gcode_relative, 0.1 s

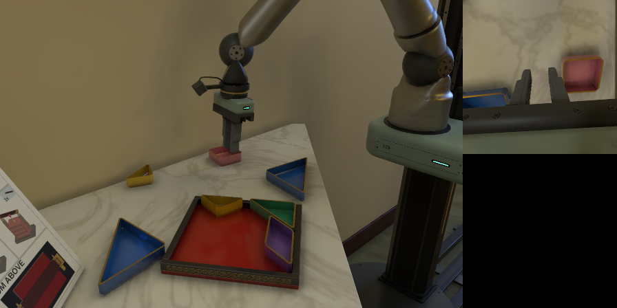R 489 -241 75, 7 -1 -100, -19 -98 0, 24. Camera 1093 437 449, -61 -68 -40, -74 67 -1

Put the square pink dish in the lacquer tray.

G91 G1 X-9.4 Y-10.1 Z-5.7 A0.2 B1.0 C-0.2 S23.8
